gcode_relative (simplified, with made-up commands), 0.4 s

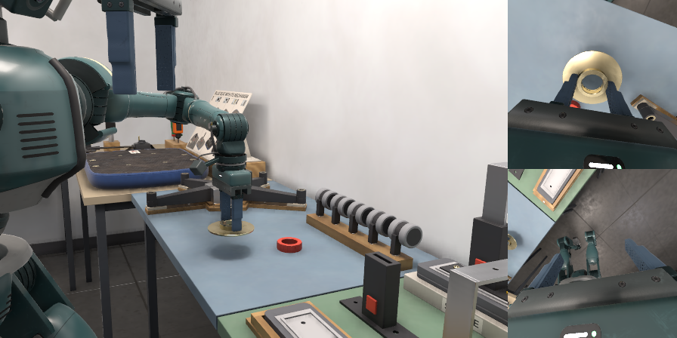R 358 -212 385, 0 0 -100, 0 -100 0, 110. L 355 272 73, 0 0 -100, -56 83 0, 51. Base. Camera 539 -689 391, -13 97 -20, 99 14 1

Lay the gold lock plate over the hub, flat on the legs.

T2 G91 G1 X-6.0 Y26.1 Z45.1 A0.0 B0.0 C0.0 S41.2
